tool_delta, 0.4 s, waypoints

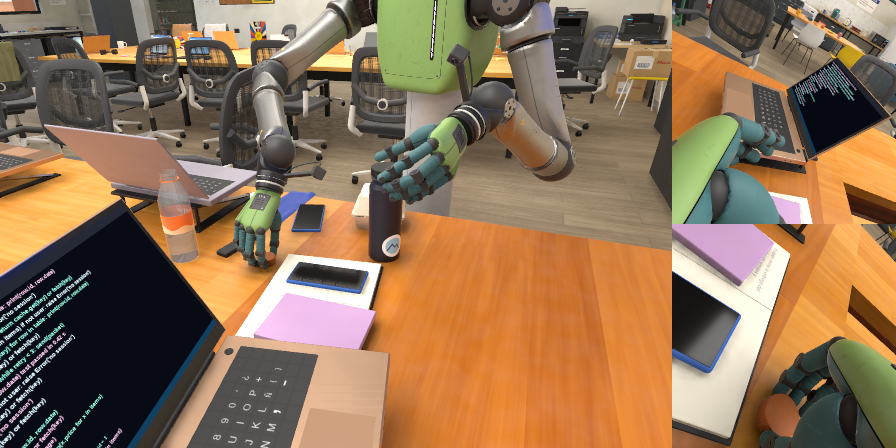R -154 472 792, -1 100 1, -38 1 -93, 30, tips 15 23 124, 21 69 126, 3 68 126, -12 63 122, -28 64 109. L 70 224 638, -90 43 2, 2 1 100, 96, tips 15 9 124, 21 -103 125, 4 -102 125, -12 -103 122, -28 -102 104. Camera 489, -1 45 89, 100 2 0

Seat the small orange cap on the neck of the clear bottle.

R497499353477485458485t501514496i499490498m500495498r500501500l500500500 L501502502t500500500i500499500m500500500r500500500l500499500
